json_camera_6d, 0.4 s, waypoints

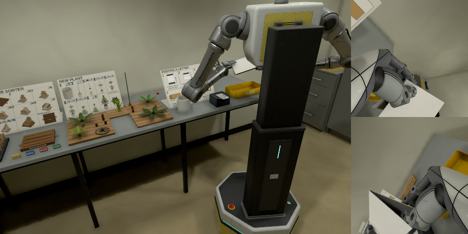R 608 -390 1711, -100 6 -4, -5 -9 99, 1, tips 15 30 133, 25 48 133, 6 47 131, -11 52 131. L 430 -399 1675, 96 -27 12, 16 14 -98, 0, tips 18 -45 131, 25 -61 134, 7 -61 134, -11 -61 132. Base. Camera 1530, -5 -88 -47
{"right": {"position": [0.608, -0.390, 1.711], "rotation": [-0.053, -0.994, -0.092, -0.049, -0.090, 0.995], "gripper": 0.001, "thumb": [0.015, 0.030, 0.133], "index": [0.025, 0.048, 0.133], "middle": [0.006, 0.047, 0.131], "ring": [-0.011, 0.052, 0.131]}, "left": {"position": [0.430, -0.399, 1.675], "rotation": [-0.243, -0.953, -0.180, 0.159, 0.144, -0.977], "gripper": 0.000, "thumb": [0.018, -0.045, 0.131], "index": [0.025, -0.061, 0.134], "middle": [0.007, -0.061, 0.134], "ring": [-0.011, -0.061, 0.132]}, "base": [0.000, 0.000, 0.000]}

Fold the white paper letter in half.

{"right": {"position": [0.644, -0.393, 1.719], "rotation": [-0.054, -0.994, -0.091, -0.046, -0.089, 0.995], "gripper": 0.021, "thumb": [0.014, 0.021, 0.133], "index": [0.027, 0.065, 0.135], "middle": [0.006, 0.063, 0.133], "ring": [-0.011, 0.067, 0.131]}, "left": {"position": [0.429, -0.399, 1.675], "rotation": [-0.241, -0.953, -0.181, 0.159, 0.145, -0.977], "gripper": 0.000, "thumb": [0.014, -0.060, 0.125], "index": [0.023, -0.050, 0.129], "middle": [0.006, -0.053, 0.130], "ring": [-0.011, -0.058, 0.131]}, "base": [0.000, 0.000, 0.000]}
